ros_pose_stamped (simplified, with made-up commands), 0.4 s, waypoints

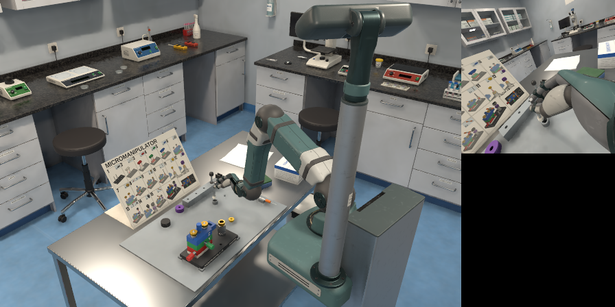R 693 -93 122, 77 42 -48, 49 -87 1, 2, tips 14 39 124, 24 55 125, 7 55 125. Base. Camera -471 875 1125, 65 -58 -49, -67 -74 0
pose: {position: {x: 0.6929, y: -0.0935, z: 0.1222}, orientation: {x: -0.832, y: -0.218, z: -0.495, w: 0.125}}
gripper: {position: 0.0015}
thumb: {thumb_x: 0.0142, thumb_y: 0.0386, thumb_z: 0.1243}
index: {index_x: 0.0240, index_y: 0.0550, index_z: 0.1254}
middle: {middle_x: 0.0066, middle_y: 0.0553, middle_z: 0.1248}
base: {forward: 0.0000, left: 0.0000, turn_left: 0.000}

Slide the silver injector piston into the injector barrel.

pose: {position: {x: 0.6023, y: -0.0315, z: 0.1689}, orientation: {x: -0.837, y: -0.259, z: -0.461, w: 0.144}}
gripper: {position: 0.0000}
thumb: {thumb_x: 0.0171, thumb_y: 0.0486, thumb_z: 0.1213}
index: {index_x: 0.0226, index_y: 0.0496, index_z: 0.1234}
middle: {middle_x: 0.0063, middle_y: 0.0521, middle_z: 0.1235}
base: {forward: 0.0001, left: 0.0000, turn_left: 0.000}
